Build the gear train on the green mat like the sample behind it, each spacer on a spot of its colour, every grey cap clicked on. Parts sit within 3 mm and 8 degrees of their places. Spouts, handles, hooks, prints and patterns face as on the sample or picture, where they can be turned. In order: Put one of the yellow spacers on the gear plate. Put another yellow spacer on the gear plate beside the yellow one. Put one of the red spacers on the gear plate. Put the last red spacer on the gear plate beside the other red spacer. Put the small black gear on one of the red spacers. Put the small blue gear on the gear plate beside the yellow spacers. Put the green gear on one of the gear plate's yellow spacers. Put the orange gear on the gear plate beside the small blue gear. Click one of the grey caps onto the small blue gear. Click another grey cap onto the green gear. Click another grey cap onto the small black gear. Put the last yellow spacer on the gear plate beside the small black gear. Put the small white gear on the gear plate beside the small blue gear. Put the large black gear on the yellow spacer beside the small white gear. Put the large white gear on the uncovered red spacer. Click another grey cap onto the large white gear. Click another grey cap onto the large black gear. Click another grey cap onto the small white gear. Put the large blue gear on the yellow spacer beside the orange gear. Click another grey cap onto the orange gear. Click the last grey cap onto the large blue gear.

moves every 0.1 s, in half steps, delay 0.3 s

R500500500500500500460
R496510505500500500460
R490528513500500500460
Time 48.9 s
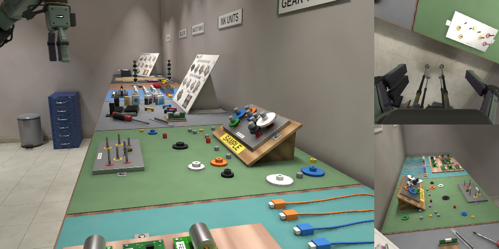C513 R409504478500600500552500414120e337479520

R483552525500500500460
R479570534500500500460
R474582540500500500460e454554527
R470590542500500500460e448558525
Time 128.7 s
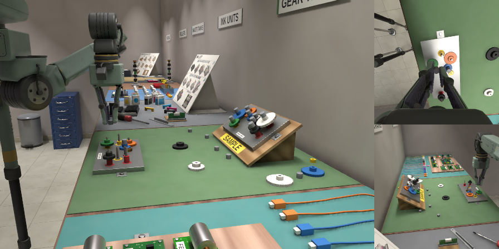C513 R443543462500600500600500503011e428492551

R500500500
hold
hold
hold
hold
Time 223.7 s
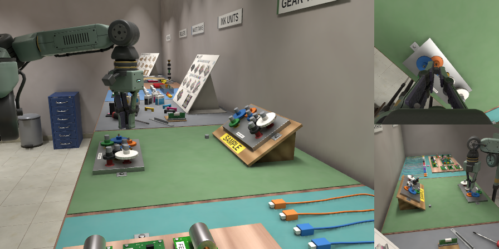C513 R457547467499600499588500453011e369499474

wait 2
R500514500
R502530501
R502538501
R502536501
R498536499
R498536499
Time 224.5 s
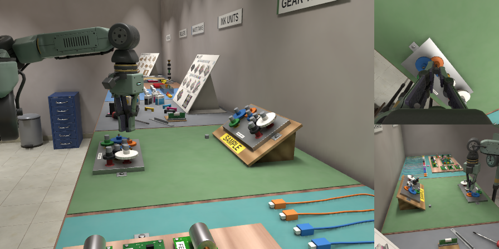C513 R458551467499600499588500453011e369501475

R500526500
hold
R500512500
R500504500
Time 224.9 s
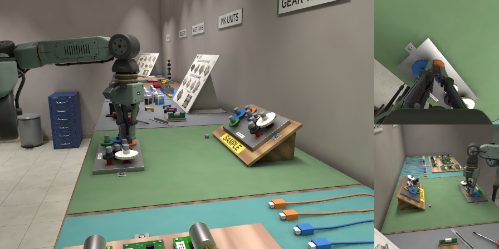C513 R457556467500600500588500453011e368504476

R500502500
hold
hold
R500500500
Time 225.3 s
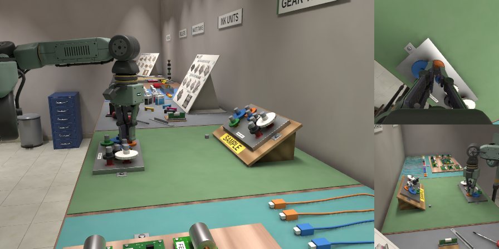C513 R457556467499600500588500453011e368504476

R500496500
hold
hold
R500496500500500500510
R500496500500500500508
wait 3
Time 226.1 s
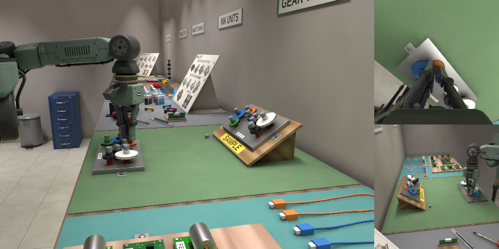C513 R457556467500600500588500453013e368503476

hold
R503480502500500500505
R512464507500502500500
R543466520500510500500
R573478536500516500500
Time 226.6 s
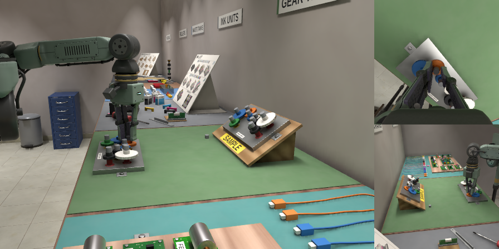C513 R458554467499600500588500453020e368503475

R591494545500520500500
R596502549500520500500
R595506548500520500500e592502518
R595506548501520498500
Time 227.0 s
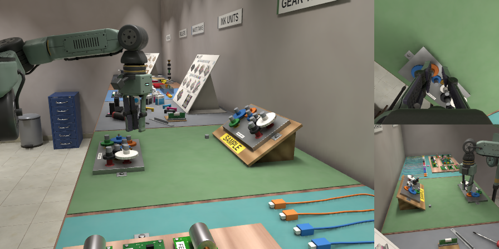C513 R468549472499600499584500446024e382501480

R595506548501522498500
R596506549501522498500
R593506549501520498500
R593508547502520497500
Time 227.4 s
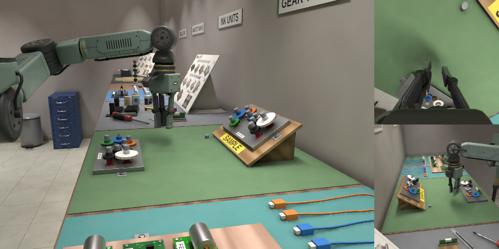C513 R488550482499600498575500434024e402502482

R589512546502520497500
R573518539503516500500
R549522525503510500500
R521522512
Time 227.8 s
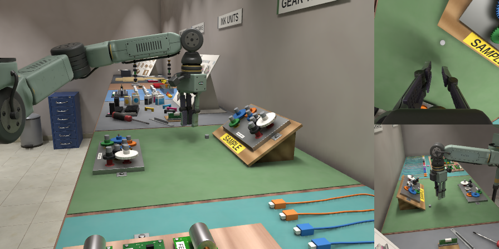C513 R508551491499600498565499424024e422505481

R505514504
R500506503
hold
hold
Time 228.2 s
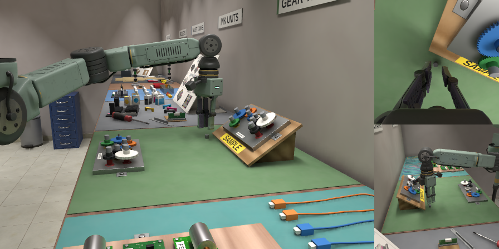C513 R516556496499600499560500420024e429507480

hold
R500516500
R502532501500500500495
R500538503
R499526502
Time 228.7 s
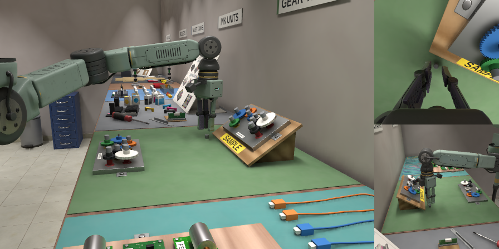C513 R517557496499600500560500420024e429508480

R500514500
hold
hold
R500498500500500500481
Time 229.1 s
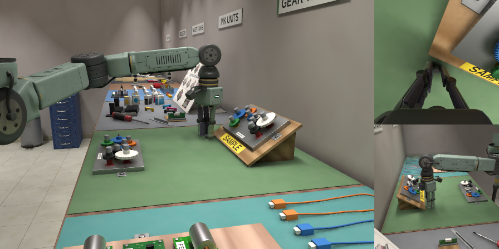C513 R516562496499600499560500420019e429511481

hold
hold
hold
hold
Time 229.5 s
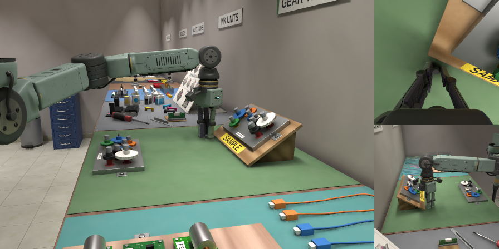C513 R517563496499600499560500420013e429511481

hold
hold
hold
R492482497
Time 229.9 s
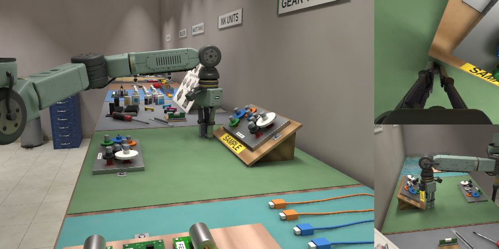C513 R517563496499600499560500420012e429511481

R481466493500502500500
R452458481500504500500
R425464470500506500500
R408468465498506499500
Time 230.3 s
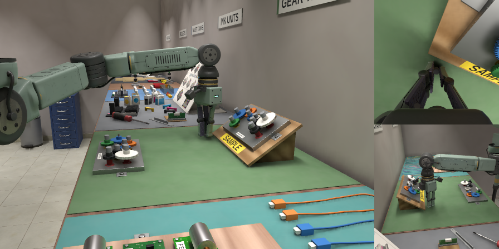C513 R514558495499600500559500419011e427509481

R404472461497508500500
R402476460498508503500
R402476460498508503500
R404476461499506502500
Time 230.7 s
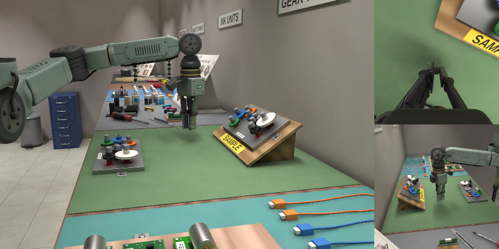C513 R498552489501600500556500417011e408505483

R399474460499508502500
R399474460499508502500
R402476460497508500500
R402478460496508502500e411496472
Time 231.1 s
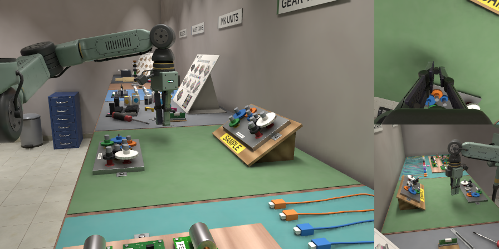C513 R477547481500600501551500414011e389503481

R405480462498508503500
R423492469
R444508477499504502500
R471516488e471502485
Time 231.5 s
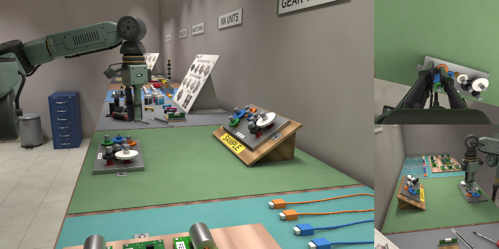C513 R457542473500600500546500411011e370503476

R490516497e484490488
hold
hold
R500500500
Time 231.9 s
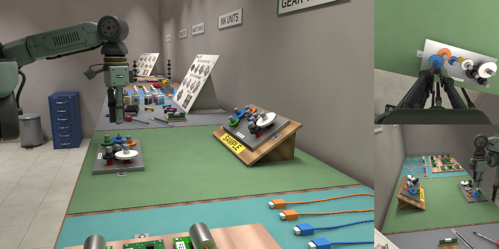C513 R450545470499600499545500411011e362503472

hold
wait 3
R502516501
R502532501
R502538501
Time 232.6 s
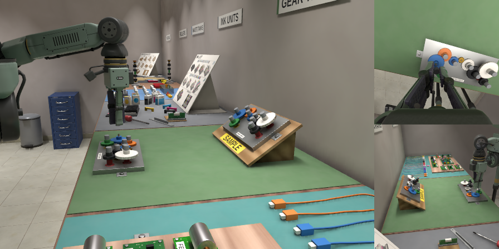C513 R450545470499600499545500411011e362503472

R500536500
R500536500
R500536500
R500528500
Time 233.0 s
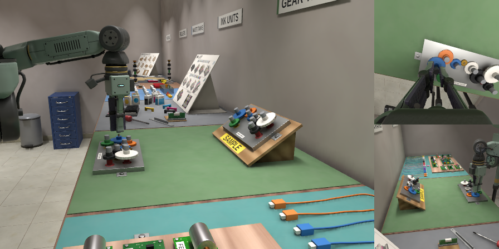C513 R450552470499600499545500411011e361507473

R502522501
R502510501
R502504501
R502502501
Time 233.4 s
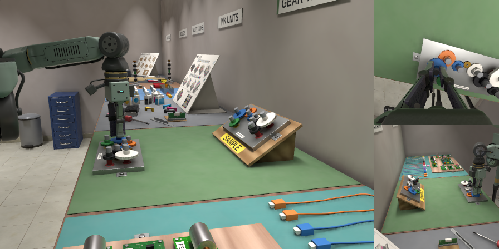C513 R450554470499600500545500411011e361508473

hold
hold
R502500501
R502498501
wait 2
R502498501500500500510
R502498501500500500507
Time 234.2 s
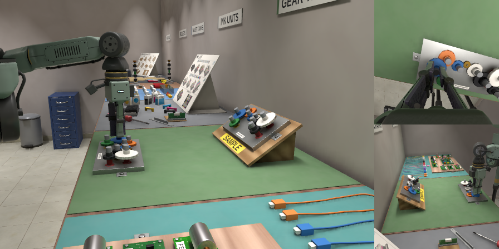C513 R450554470499600499545500411011e361508473

hold
hold
hold
hold
R500480500
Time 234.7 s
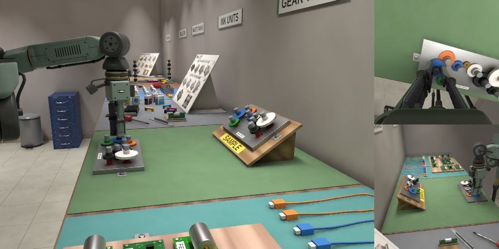C513 R450554470499600499545500411018e361508473

R500460497500500500540e502472494
R497436490500500500540
R493420479500500500540
R484422455500500500540
R476434436500500500540
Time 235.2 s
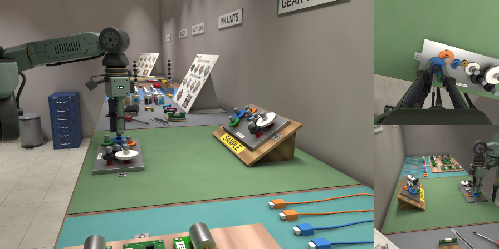C513 R450546470499600499545500411025e362503472

R472446425500500500540e481466475
R473450424498500499540e482466474
R478460437497500500540
R484472455499500502540
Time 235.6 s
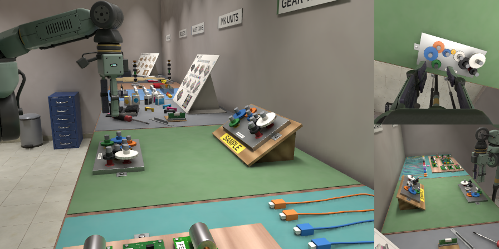C513 R445532458500600500545500411060e359496468

R491486475499500502540
R496496492499500502533
hold
hold
